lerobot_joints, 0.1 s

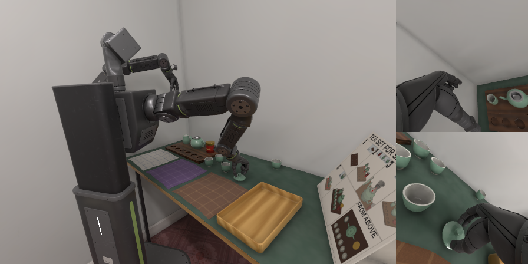R joints 54 110 -110 133 3 -48 114, 251 -475 30, 0 0 -100, 75 -66 0, 36, tips 13 15 105, 20 63 105, 5 64 105, -8 34 56, -18 33 50. L joints 126 12 -99 76 91 -81 65, 568 -18 439, 0 0 -100, -100 0 0, 81, tips 13 10 103, 18 -89 104, 3 -90 105, -11 -90 102, -24 -88 86. Torso joints 690. Base. Camera -581 -550 483, 91 31 -27, 30 -95 -6
{"right_j1.pos": 54.2, "right_j2.pos": 110.4, "right_j3.pos": -110.0, "right_j4.pos": 132.8, "right_j5.pos": 3.3, "right_j6.pos": -47.9, "right_j7.pos": 114.2, "right_grip.pos": 45, "right_thumb_x.pos": 12.7, "right_thumb_y.pos": 15.1, "right_thumb_z.pos": 104.6, "right_index_x.pos": 20.0, "right_index_y.pos": 63.2, "right_index_z.pos": 105.5, "right_middle_x.pos": 5.5, "right_middle_y.pos": 64.0, "right_middle_z.pos": 105.1, "right_ring_x.pos": -8.2, "right_ring_y.pos": 34.2, "right_ring_z.pos": 55.8, "right_little_x.pos": -17.6, "right_little_y.pos": 32.8, "right_little_z.pos": 50.0, "left_j1.pos": 125.6, "left_j2.pos": 11.7, "left_j3.pos": -98.9, "left_j4.pos": 76.2, "left_j5.pos": 90.9, "left_j6.pos": -80.7, "left_j7.pos": 64.6, "left_grip.pos": 100, "left_thumb_x.pos": 12.7, "left_thumb_y.pos": 10.3, "left_thumb_z.pos": 103.3, "left_index_x.pos": 17.7, "left_index_y.pos": -89.1, "left_index_z.pos": 104.2, "left_middle_x.pos": 3.4, "left_middle_y.pos": -89.5, "left_middle_z.pos": 105.2, "left_ring_x.pos": -10.5, "left_ring_y.pos": -90.1, "left_ring_z.pos": 102.1, "left_little_x.pos": -23.7, "left_little_y.pos": -87.9, "left_little_z.pos": 85.7, "t1.pos": 689.5, "forward.pos": 0.0, "left.pos": 0.0, "turn_left.pos": 0.0}

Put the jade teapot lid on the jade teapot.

{"right_j1.pos": 54.2, "right_j2.pos": 110.4, "right_j3.pos": -110.1, "right_j4.pos": 132.9, "right_j5.pos": 3.3, "right_j6.pos": -47.9, "right_j7.pos": 114.2, "right_grip.pos": 33, "right_thumb_x.pos": 12.6, "right_thumb_y.pos": 19.2, "right_thumb_z.pos": 104.6, "right_index_x.pos": 20.0, "right_index_y.pos": 57.2, "right_index_z.pos": 105.5, "right_middle_x.pos": 5.5, "right_middle_y.pos": 59.0, "right_middle_z.pos": 105.1, "right_ring_x.pos": -8.2, "right_ring_y.pos": 34.3, "right_ring_z.pos": 56.0, "right_little_x.pos": -17.3, "right_little_y.pos": 32.8, "right_little_z.pos": 49.9, "left_j1.pos": 125.6, "left_j2.pos": 11.7, "left_j3.pos": -98.9, "left_j4.pos": 76.3, "left_j5.pos": 90.9, "left_j6.pos": -80.7, "left_j7.pos": 64.6, "left_grip.pos": 100, "left_thumb_x.pos": 12.7, "left_thumb_y.pos": 10.3, "left_thumb_z.pos": 103.3, "left_index_x.pos": 17.7, "left_index_y.pos": -89.1, "left_index_z.pos": 104.2, "left_middle_x.pos": 3.4, "left_middle_y.pos": -89.5, "left_middle_z.pos": 105.2, "left_ring_x.pos": -10.5, "left_ring_y.pos": -90.1, "left_ring_z.pos": 102.1, "left_little_x.pos": -23.7, "left_little_y.pos": -87.9, "left_little_z.pos": 85.7, "t1.pos": 689.5, "forward.pos": 0.2, "left.pos": 0.0, "turn_left.pos": 0.0}
